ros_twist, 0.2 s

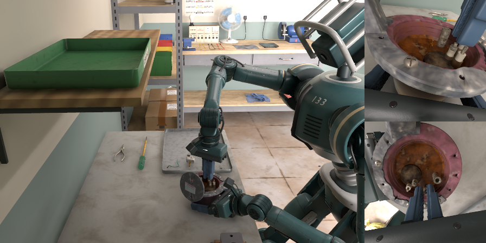R 436 5 98, 0 1 -100, 83 -56 0, 8. L 449 35 24, 70 -65 -29, -68 -74 2, 99. Base. Camera 568 956 703, -4 -92 -39, -100 5 -1

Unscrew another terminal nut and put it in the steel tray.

right_twist: {linear: {x: -0.007, y: 0.004, z: 0.000}, angular: {x: 0.00, y: -0.02, z: 1.75}}
right_gripper: {position: 0.006}
left_twist: {linear: {x: 0.000, y: 0.000, z: 0.000}, angular: {x: 0.00, y: 0.00, z: 0.00}}
left_gripper: {position: 0.089}
cmd_vel: {linear: {x: 0.000, y: 0.000}, angular: {z: 0.00}}
